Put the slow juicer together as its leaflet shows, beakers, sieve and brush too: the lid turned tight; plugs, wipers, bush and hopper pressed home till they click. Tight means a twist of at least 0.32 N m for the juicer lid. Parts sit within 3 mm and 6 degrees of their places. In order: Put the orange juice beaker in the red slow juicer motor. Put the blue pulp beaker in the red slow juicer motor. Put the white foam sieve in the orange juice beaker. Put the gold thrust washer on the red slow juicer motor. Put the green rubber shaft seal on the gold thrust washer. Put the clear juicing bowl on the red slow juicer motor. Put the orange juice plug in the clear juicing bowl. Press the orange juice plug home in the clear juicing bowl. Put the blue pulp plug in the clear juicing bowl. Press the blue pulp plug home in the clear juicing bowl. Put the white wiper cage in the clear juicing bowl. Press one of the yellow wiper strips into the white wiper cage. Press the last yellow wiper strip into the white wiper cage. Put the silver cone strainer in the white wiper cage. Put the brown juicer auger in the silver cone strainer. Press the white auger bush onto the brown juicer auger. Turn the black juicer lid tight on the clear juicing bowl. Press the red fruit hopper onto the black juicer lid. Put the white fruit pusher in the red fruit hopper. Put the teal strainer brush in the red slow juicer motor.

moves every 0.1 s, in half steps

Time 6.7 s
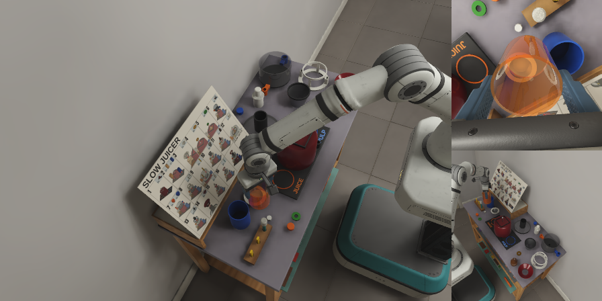C557 R503745363500600500414500449073e582640374

R562534587501526498500
R562540584500526500500
R560546580500526500500
R558552579500526500500
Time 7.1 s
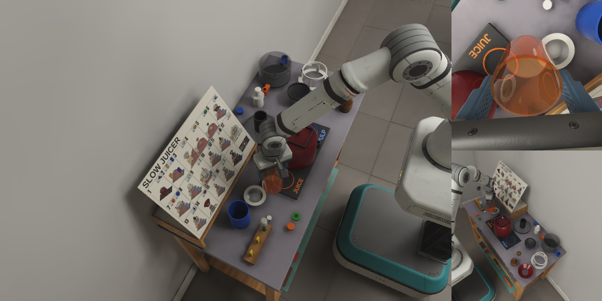C557 R516754380500600500406500466073e587634383

R554558574501524498500
R548562568501520498500
R538558551500516500500
R524550533500510500500
